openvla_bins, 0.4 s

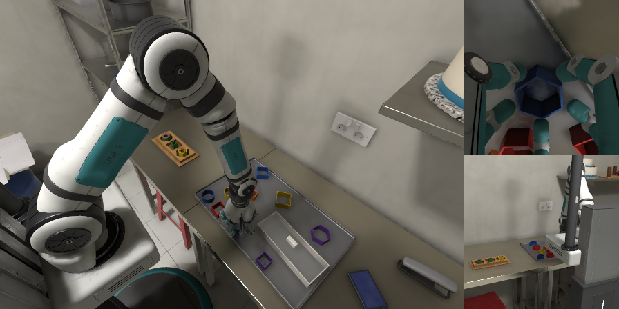R 23 259 830, -2 72 69, -64 -54 54, 57, tips 0 -37 146, 34 -11 146, 21 29 147, -22 29 146, -35 -12 147. Base. Camera 1595, 3 -72 -69

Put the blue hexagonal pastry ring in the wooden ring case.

128 128 128 128 128 128 74 128 131 128 125 129 128 126 125 128 130 126 128 132 130 127 128 128 128
